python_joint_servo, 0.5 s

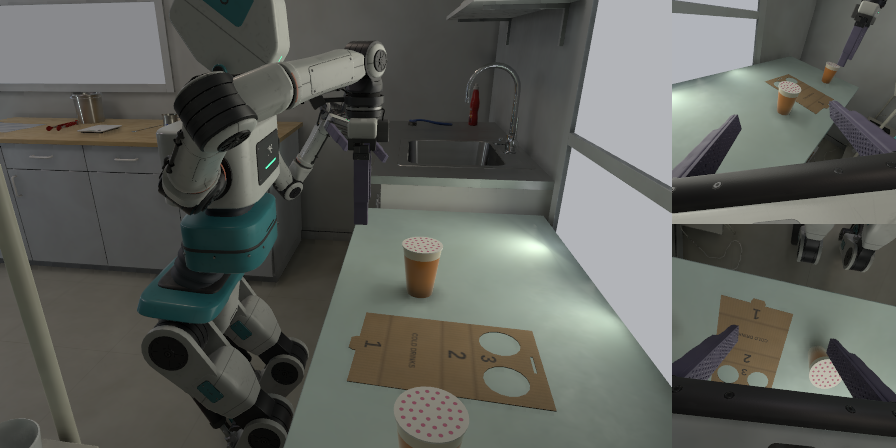R joints 140 48 -111 107 -54 98 -125, 379 -225 260, 0 0 -100, 0 100 0, 128. L joints 6 44 40 131 -67 87 -1, 365 235 260, 45 -84 -31, -76 -54 35, 128. Torso joints 273. Base. Camera 414 -1041 545, -10 92 -37, 99 10 -1
right.servo_j([2.444, 0.835, -1.930, 1.860, -0.943, 1.716, -2.176])
right.gripper.move(0.128)
left.servo_j([0.104, 0.766, 0.690, 2.281, -1.173, 1.522, -0.019])
left.gripper.move(0.128)
torso.move(0.273)
base.move(0.000, 0.000, 0.000)

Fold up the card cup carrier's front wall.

right.servo_j([2.445, 0.833, -1.930, 1.859, -0.943, 1.717, -2.176])
left.servo_j([0.102, 0.764, 0.693, 2.284, -1.175, 1.521, -0.017])
base.move(0.000, 0.000, -0.307)
